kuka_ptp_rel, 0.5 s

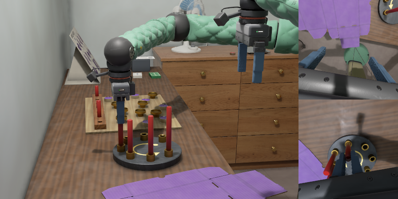R joints 95 19 -94 86 -86 88 -118, 836 60 132, 0 0 -100, 7 -100 0, 14. L joints 109 67 -82 133 113 -103 69, 517 293 324, 0 0 -100, 0 -100 0, 110. Torso joints 574. Base. Camera 843 1270 548, -8 -96 -28, -100 8 0

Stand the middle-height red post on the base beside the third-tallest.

R: PTP_REL {A1 -0.68, A2 0.01, A3 -0.35, A4 0.09, A5 -0.61, A6 -0.63, A7 0.08}
R: GRIP(7.4)
